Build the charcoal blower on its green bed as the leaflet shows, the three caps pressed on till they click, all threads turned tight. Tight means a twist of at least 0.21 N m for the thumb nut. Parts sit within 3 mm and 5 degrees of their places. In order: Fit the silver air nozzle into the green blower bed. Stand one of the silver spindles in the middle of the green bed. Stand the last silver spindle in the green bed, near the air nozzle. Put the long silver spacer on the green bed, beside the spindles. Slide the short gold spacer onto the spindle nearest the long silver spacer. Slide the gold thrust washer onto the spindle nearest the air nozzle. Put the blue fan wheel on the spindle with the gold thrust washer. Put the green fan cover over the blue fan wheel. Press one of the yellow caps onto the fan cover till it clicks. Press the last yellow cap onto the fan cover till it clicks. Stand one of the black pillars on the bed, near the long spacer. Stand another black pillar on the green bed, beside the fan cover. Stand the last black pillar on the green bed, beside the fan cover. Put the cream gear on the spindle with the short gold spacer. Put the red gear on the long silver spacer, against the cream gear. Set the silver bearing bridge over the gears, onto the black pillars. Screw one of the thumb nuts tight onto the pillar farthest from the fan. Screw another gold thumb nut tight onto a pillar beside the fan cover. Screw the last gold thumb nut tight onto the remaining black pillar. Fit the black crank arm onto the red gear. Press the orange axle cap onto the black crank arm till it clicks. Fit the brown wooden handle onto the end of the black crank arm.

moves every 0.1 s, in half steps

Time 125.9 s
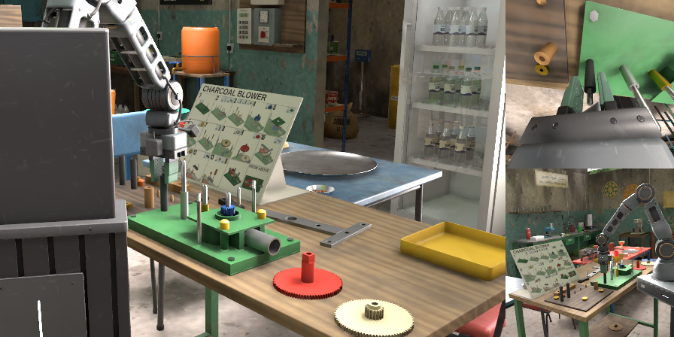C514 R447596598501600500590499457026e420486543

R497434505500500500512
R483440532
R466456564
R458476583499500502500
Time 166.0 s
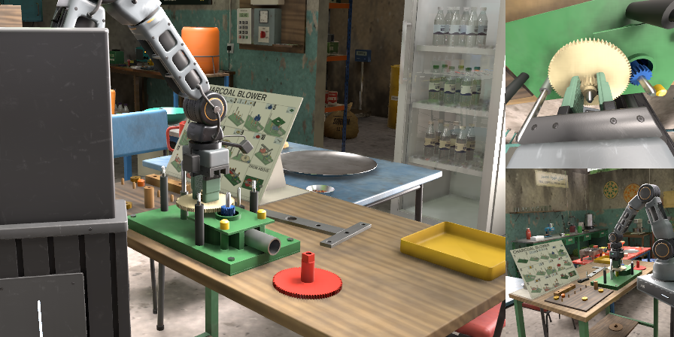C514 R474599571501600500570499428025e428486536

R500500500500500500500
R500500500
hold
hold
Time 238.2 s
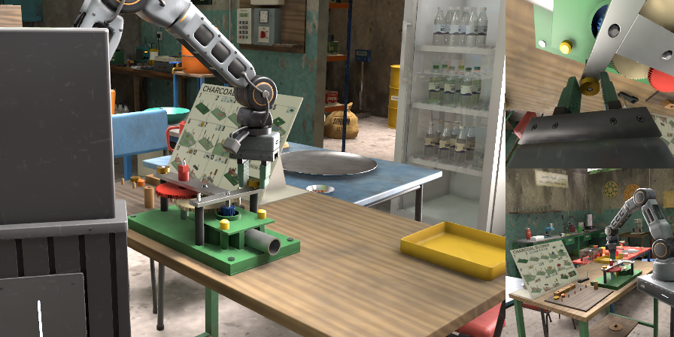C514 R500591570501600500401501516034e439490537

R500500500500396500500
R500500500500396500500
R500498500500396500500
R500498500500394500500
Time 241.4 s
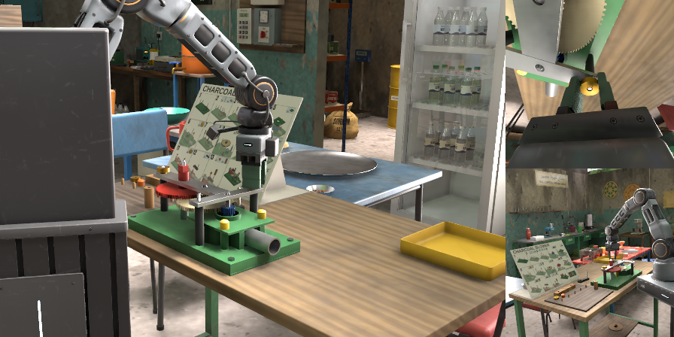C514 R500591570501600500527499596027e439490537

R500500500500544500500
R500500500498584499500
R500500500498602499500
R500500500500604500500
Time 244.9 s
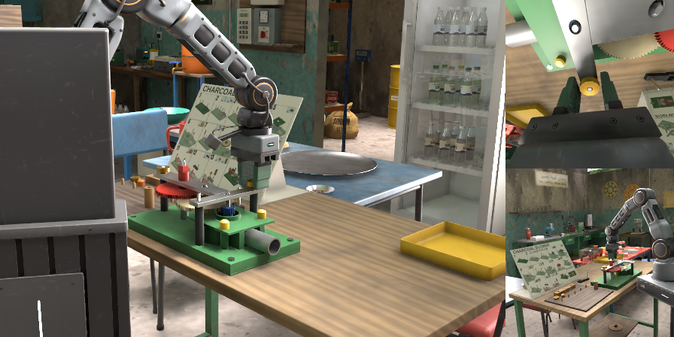C514 R500591570501600500431500572037e440490537

hold
R500500500500492500500
R500500500500456500500
R500500500500418500500
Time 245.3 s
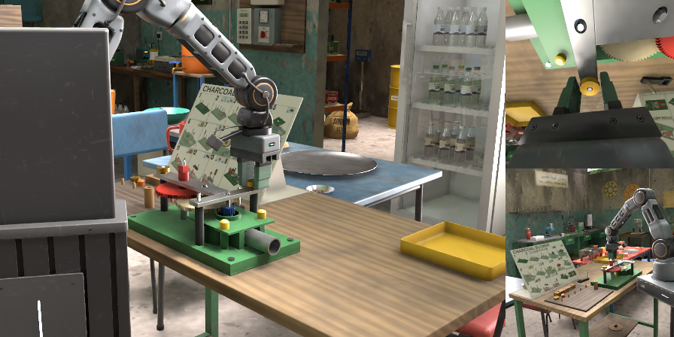C514 R500591570501600500421500561034e440490537

R500500500500402500500
R500500500500400500500
R500500500500398500500
R500500500500398500500
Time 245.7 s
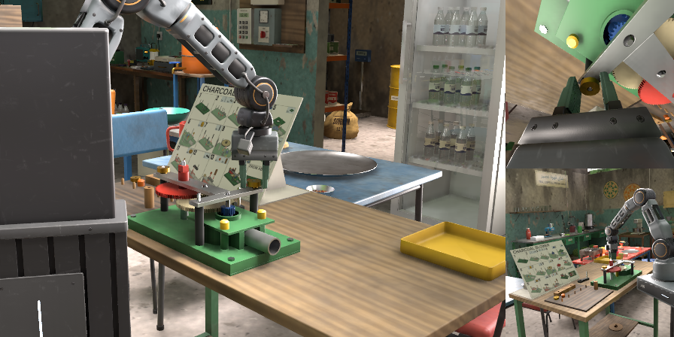C514 R500591570501600500401501489034e440490537

R500500500500398500500
R500500500500398500500
R500500500500398500500
R500500500500400500500
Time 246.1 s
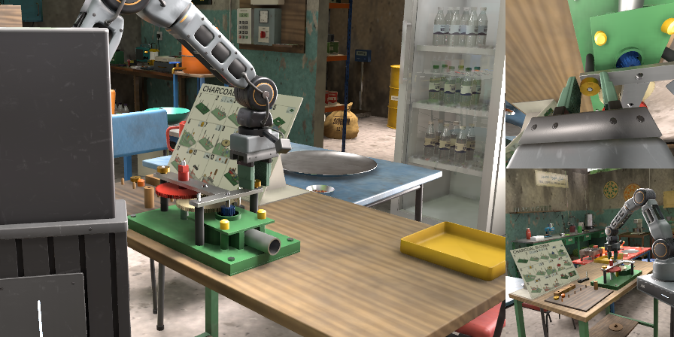C514 R500591570501600500438501422034e440490537

R500500500500400500500
R500500500500398500500
R500498500500398500500
R500498500500398500500
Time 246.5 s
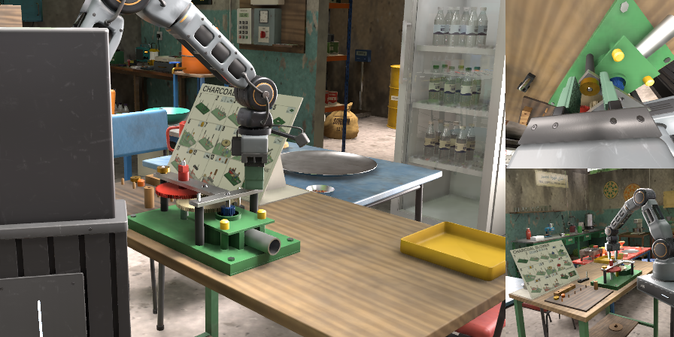C514 R500591570501600500511500401034e439490537

R500500500500398500500
R500500500500398500500
R500500500500398500500
R500500500500400500500
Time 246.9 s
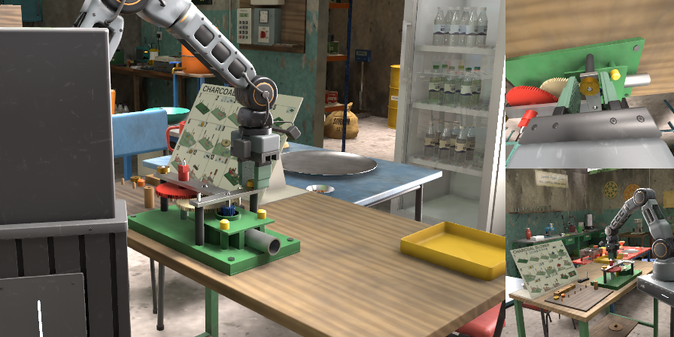C514 R500591570501600501578500438034e440490537

R500500500500400500500
R500500500498398499500
R500500500498398499500
R500500500500398500500
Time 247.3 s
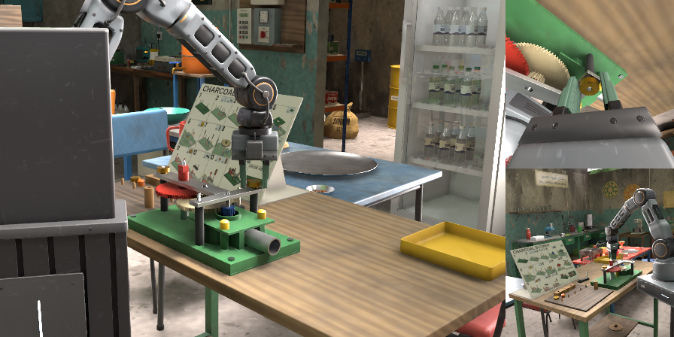C514 R500591570501600500599499511034e439490537

R500500500500398500500
R500500500500398500500
R500500500500398500500
R500500500500400500500
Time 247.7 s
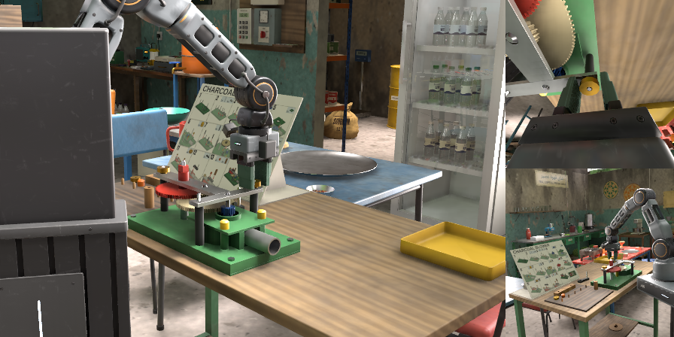C514 R500591570501600500562499578034e440490537

R500500500500400500500
R500500500500406500500
R500500500500442500500
R500500500500480500500
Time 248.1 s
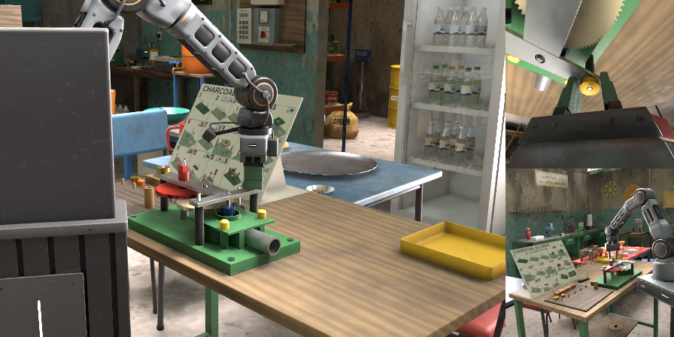C514 R500591570501600500504500600034e440490537

hold
R500500500500500500493
hold
hold
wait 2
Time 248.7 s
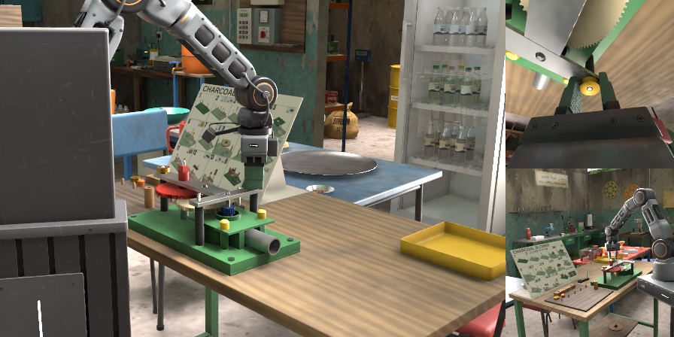C514 R500591570501600500502500600028e440490537

R500500500500500500493
hold
R500500500500500500493
R500500500500508500500
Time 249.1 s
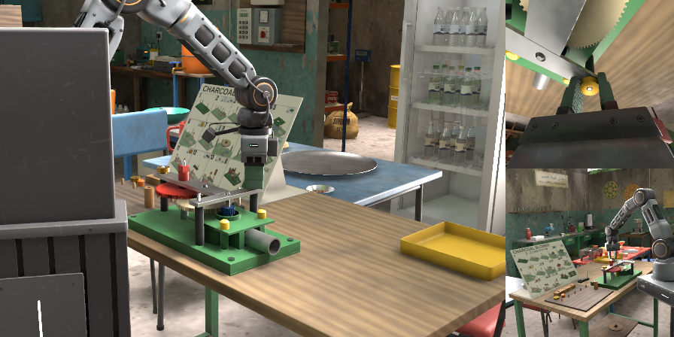C514 R500591570501600500502500600027e440490537

R500500500500544500500
R500500500500582500500
R500500500500598500500
R500500500500602500500
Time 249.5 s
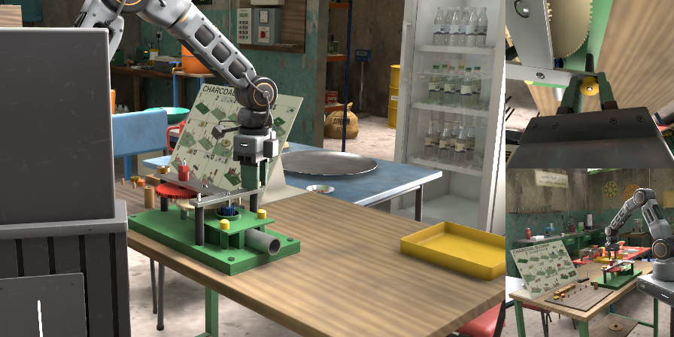C514 R500591570501600500552499585027e440490537

R499500502500602500500
R499500502500602500500
R499500502500602500500
R500500500500602500500
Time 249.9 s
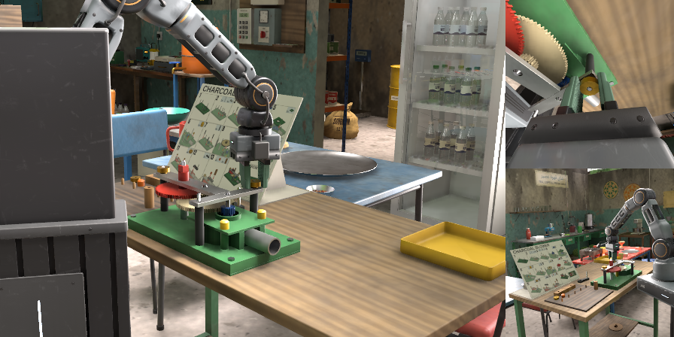C514 R500591570501600500597499523027e440490537

R502500501500602500500
R502500501500602500500
R502500501500602500500
R502500501500600500500
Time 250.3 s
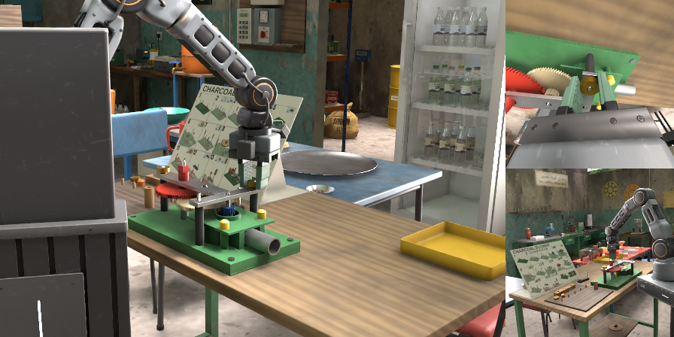C514 R500591570501600500585500447027e440490537

R502500501500600500500
R502500501500602500500
R502500501500602500500
R502500501500602500500
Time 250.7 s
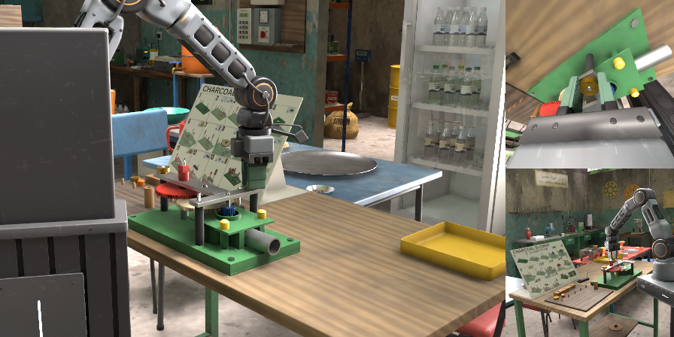C514 R500591570501600500524500403027e440490537

R502500501500602500500
R502500501500602500500
R502500501500602500500
R503500499500602500500
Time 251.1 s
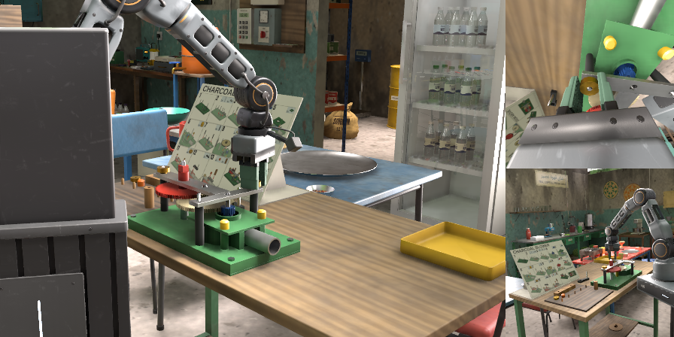C514 R500591570501600500448501415027e440490537

R503500499500602500500
R503500499500602500500
R501500498500602500500
R501500498500602500500
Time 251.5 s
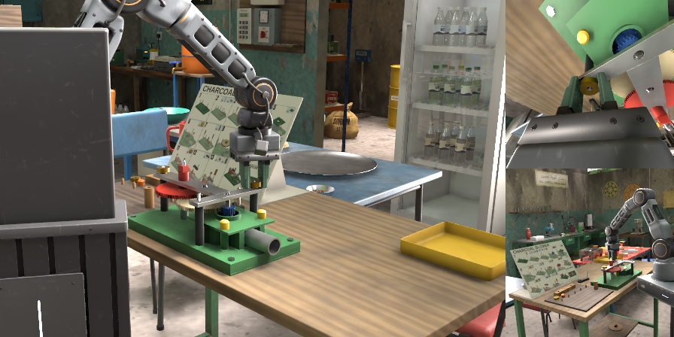C514 R500591570501600501403501477027e440490537

R501500498500602500500
R501500498500600500500
R501500498500600500500
R501500498500596500500
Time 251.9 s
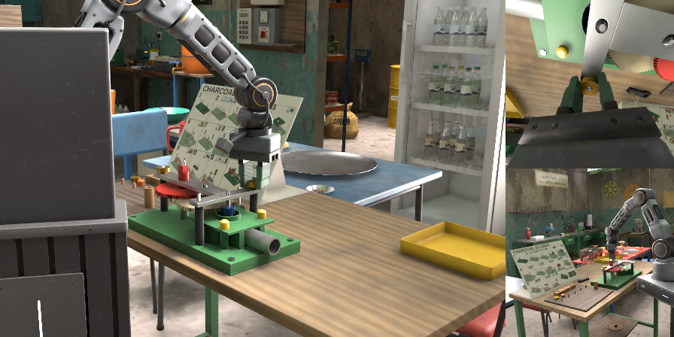C514 R500591570501600500415501552027e440490537

R500500500500560500500
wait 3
R500500500500500500510
R500500500500500500507
hold
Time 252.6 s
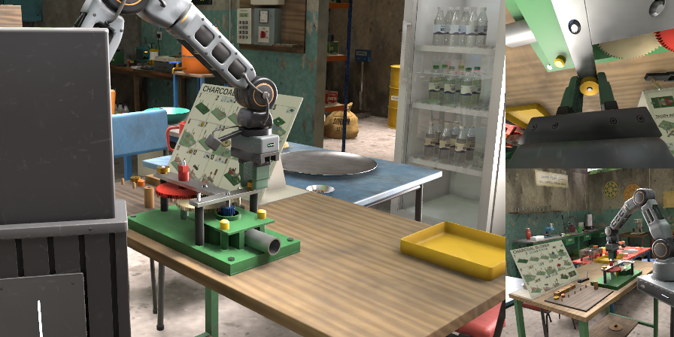C514 R500591570501600500431500572027e440490537

hold
hold
hold
R500500500500476500500
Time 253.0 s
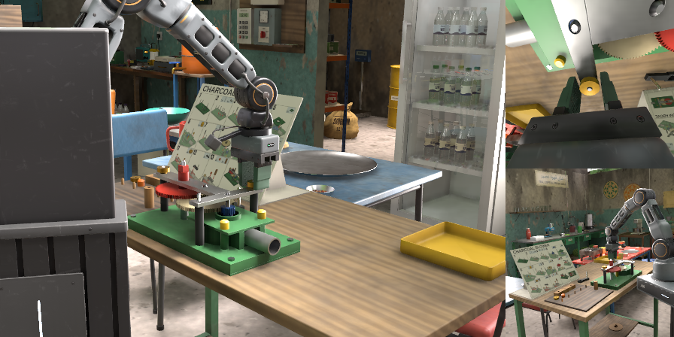C514 R500591570501600500431500572034e440490537

R500500500500434500500
R498500499500408500500
R498500499500400500500
R500498500500398500500
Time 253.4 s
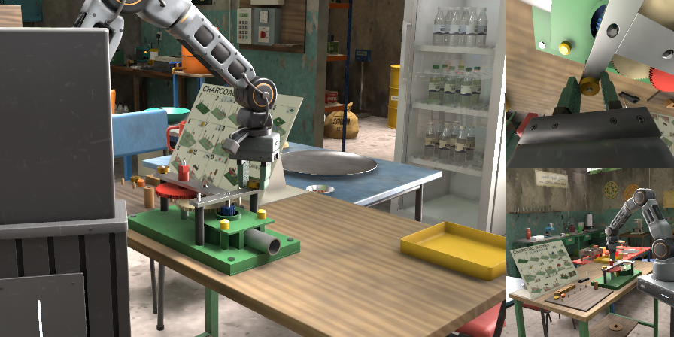C514 R500591570501600500402501519034e440490537

R500498500500398500500
R500500500500398500500
R500500500500400500500
R500500500500400500500
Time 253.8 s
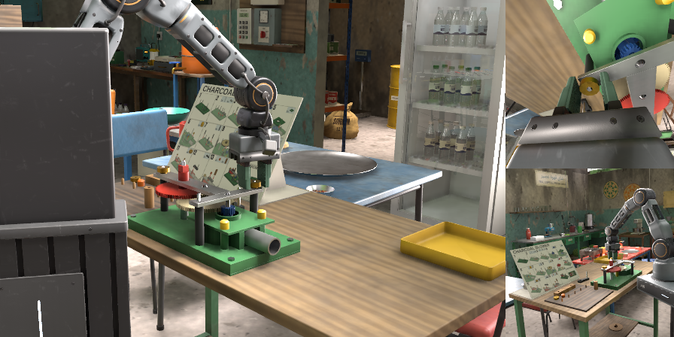C514 R500591570501600501417501444034e440490537

R500500500500398500500
R500500500500398500500
R500500500500398500500
R500500500500398500500
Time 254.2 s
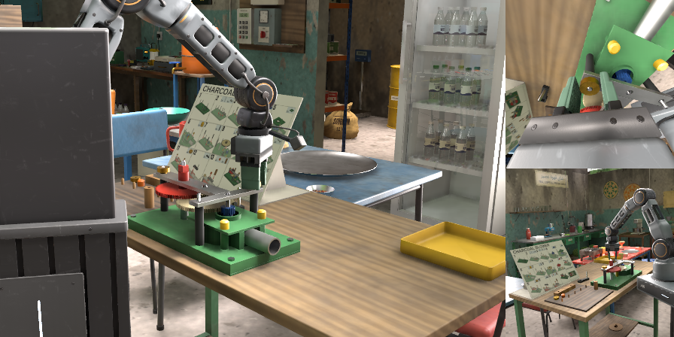C514 R500591570501600501481501402034e440490537

R498500499500398500500
R500500500500400500500
R500500500500400500500
R500500500498398499500
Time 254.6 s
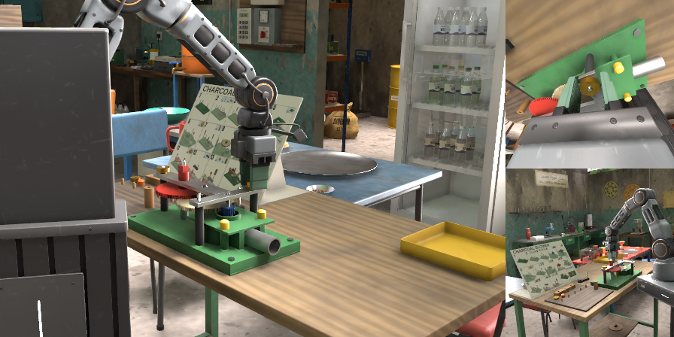C514 R500591570501600501556500417034e440490537

R500500500498398499500
R500500500500398500500
R501500498500398500500
R501500498500422500500
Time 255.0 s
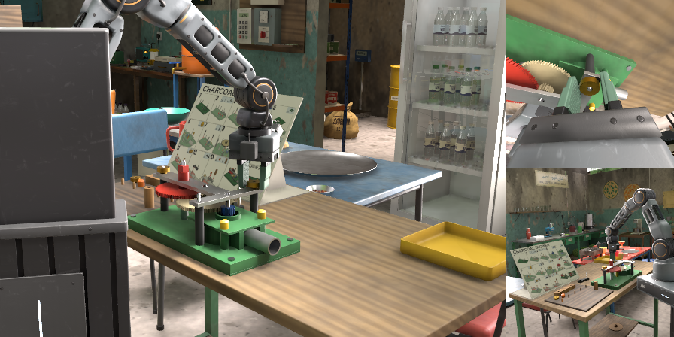C514 R500591570501600500598499481034e439490537

R500500500500464500500
hold
hold
R500500500500500500493
hold
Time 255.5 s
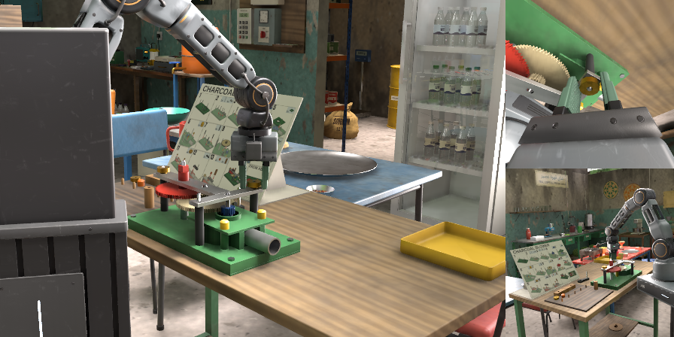C514 R500591570501600500600499498034e440490537

hold
hold
R500500500500500500493
R500500500500500500493
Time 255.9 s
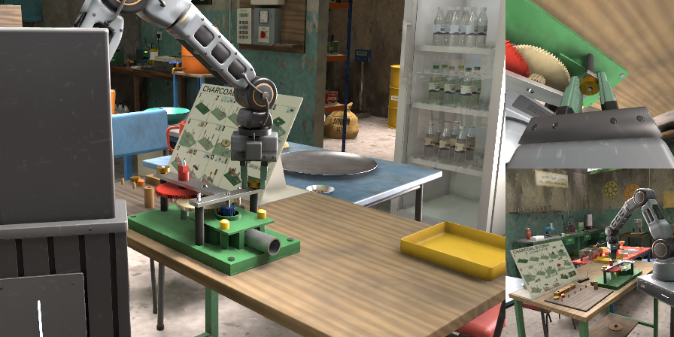C514 R500591570501600500600499498027e440490537

hold
R500500500500500500493
R500500500500524500500
R500500500500564500500
R500500500500592500500
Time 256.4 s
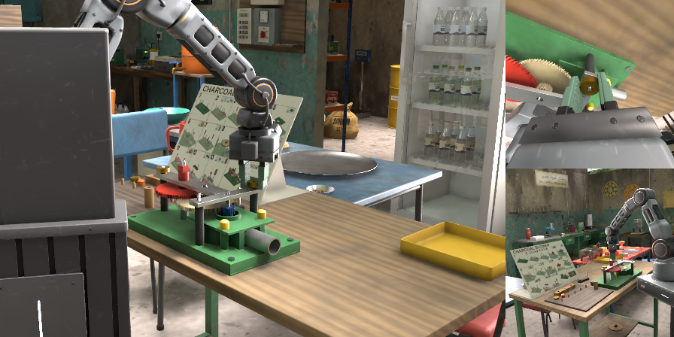C514 R500591570501600500594499466027e440490537

R500500500500600500500
R500500500500600500500
R500500500500600500500
R500500500500600500500
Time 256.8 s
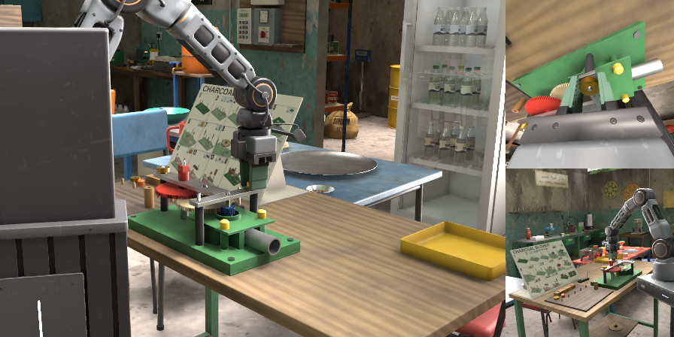C514 R500591570501600500543500410027e440490537

R502500501500600500500
R502500501500600500500
R502500501500600500500
R500500500500600500500
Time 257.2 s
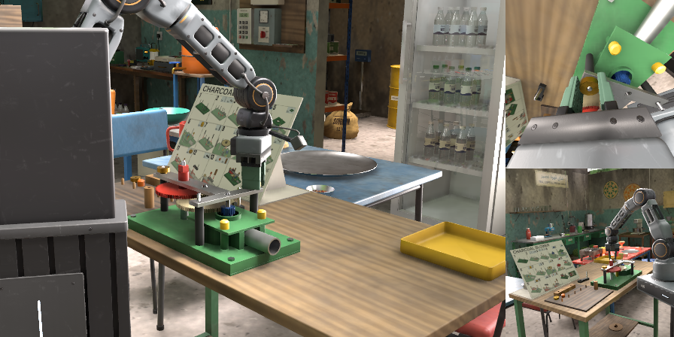C514 R500591570501600500468500405027e440490537

R500500500500600500500
R501500498500600500500
R501500498500600500500
R501500498500600500500
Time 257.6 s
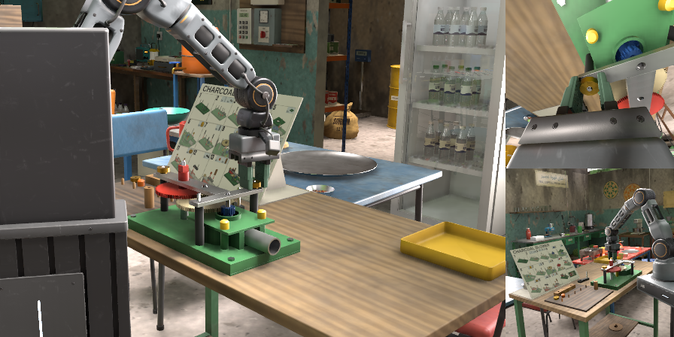C514 R500591570501600500411501454027e440490537

R501498498500602500500
R501498498500602500500
R501500498500602500500
R500500500500580500500
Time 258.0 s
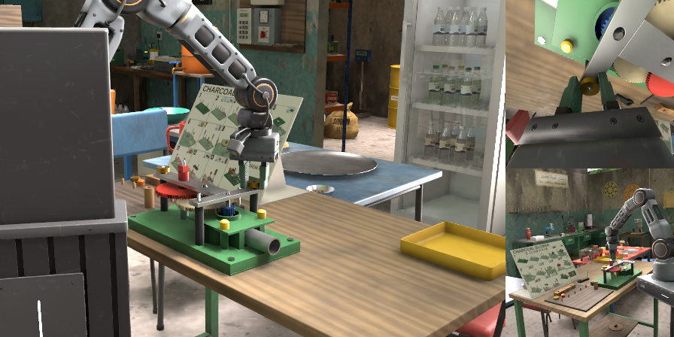C514 R500591570501600500403501526030e440490537

R502500501500540500493
hold
R500500500500502500493
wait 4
R500500500500500500510
R500500500500500500507
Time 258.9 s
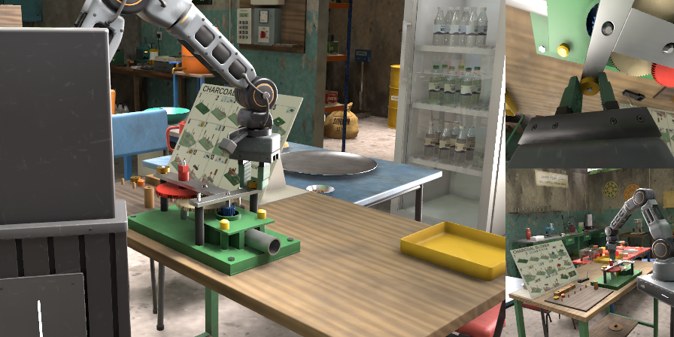C514 R500591570501600500407500536029e440490537

hold
hold
hold
hold
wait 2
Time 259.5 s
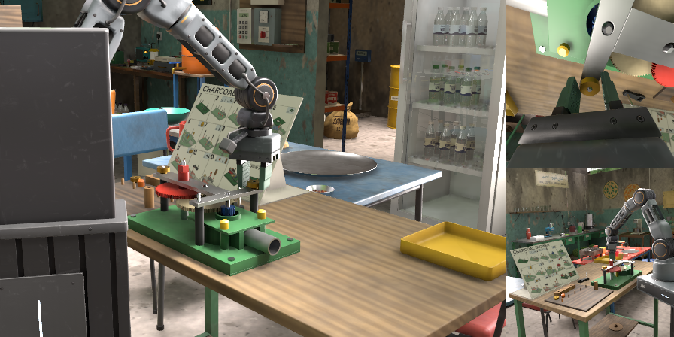C514 R500591570501600500407500536036e440490537

R500480500
R495460507500500500511
R474460531500494500500
R452470556500486500500
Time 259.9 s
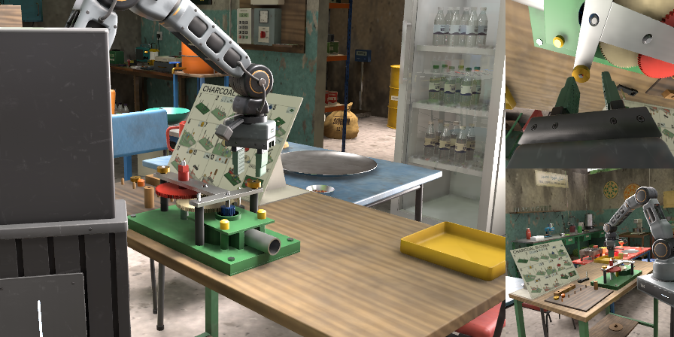C514 R496584575501600501405500532043e436489536

R440486573500482500500
R435502577500480500500
R437510578500478500500
R437514578500476500500
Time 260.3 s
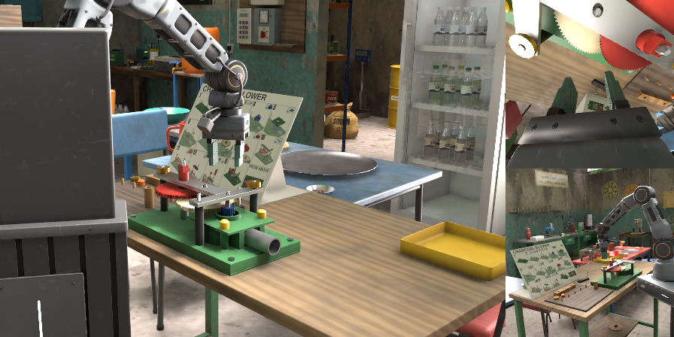C514 R482585592501600500401501517047e431488541

R437514578500476500500
R436516580502474501500
R434516578501472503500
R437516578499472502500
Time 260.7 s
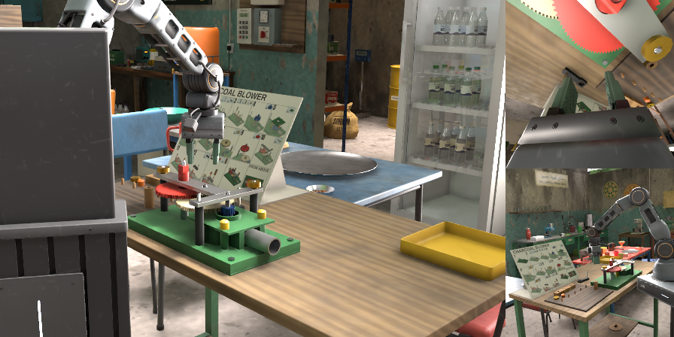C514 R467588609500600500400500496047e428490549

R437516578500472500500
R436516580502472501500
R436516580502472501500
R436516580502470501500
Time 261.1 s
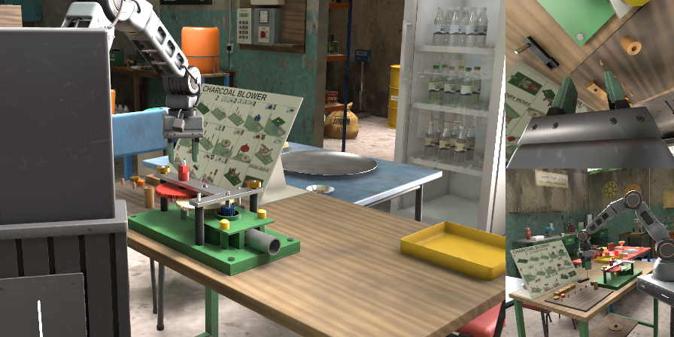C514 R453591626501600500403500475047e425494559

R436516580502470501500
R437516578502472501500
R436516580500474500500
R436516580500474500500
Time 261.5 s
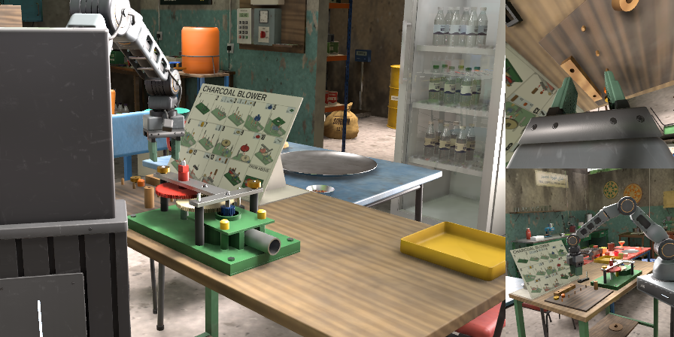C514 R438595644501600500411500455047e421501570

R436516580502474501500
R437516578502476501500
R437516578502478501500
R437520578500480500500
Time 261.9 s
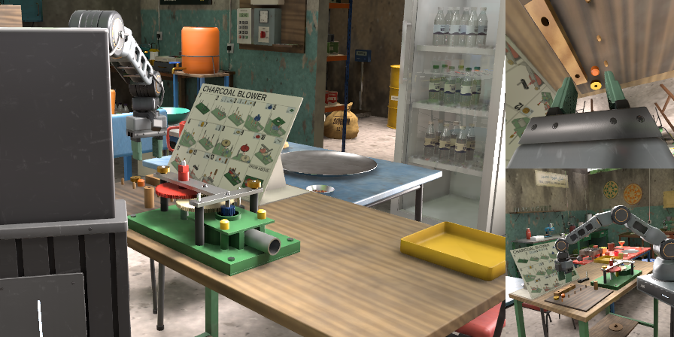C514 R424598661500600500420500439047e416513582

R442526574500482500500
R449532564502486501500
R468532539502492501500
R489528516
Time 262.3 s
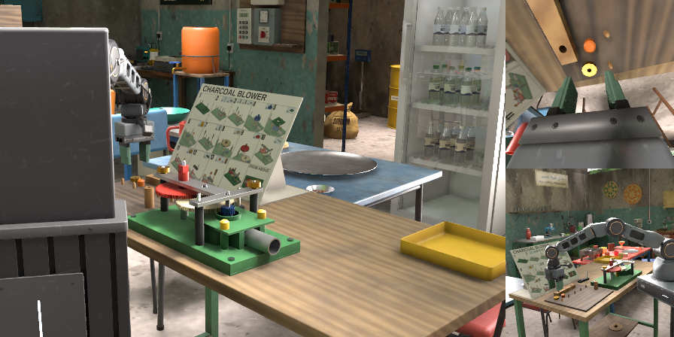C514 R414605672500600499426500433047e411528591

R498516506
R501508503
R500502500
hold
